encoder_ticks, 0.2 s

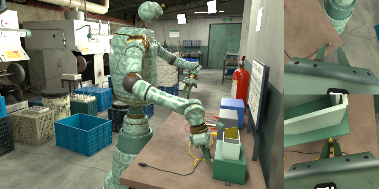R joints 7 60 -7 70 82 -66 14, 417 -618 54, 33 -6 -94, -20 -98 0, 13. L joints 56 51 -73 111 118 -104 -59, 340 197 130, -32 -21 -92, -55 83 0, 36. Torso joints 366. Base. Camera 285 -1446 510, -16 96 -23, 99 17 0
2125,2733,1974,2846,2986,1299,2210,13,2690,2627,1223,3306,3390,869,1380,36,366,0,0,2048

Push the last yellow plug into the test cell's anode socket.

2179,2712,1956,2805,2976,1292,2190,0,2692,2623,1222,3299,3392,867,1379,36,366,0,0,2048
